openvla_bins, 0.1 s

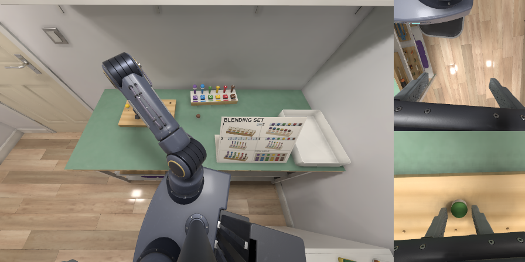R -334 -104 908, -1 38 93, -100 4 -3, 43. L -351 405 319, 0 50 87, -26 84 -48, 110. Base. Head -75 60. Camera 1588, 0 -50 -87

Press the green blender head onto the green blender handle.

128 128 129 128 128 128 100 128 128 128 128 128 128 255 128 128 128 128 128
